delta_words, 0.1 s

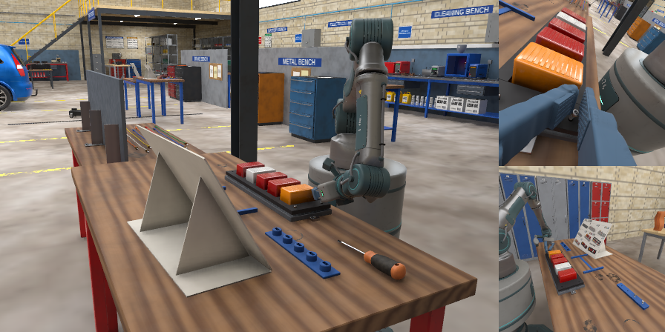R 209 379 1147, -28 40 87, 91 -17 37, 7. Base. Camera 1301, 0 25 97, 100 -1 0

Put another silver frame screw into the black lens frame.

R down 3 close 2 B500500500
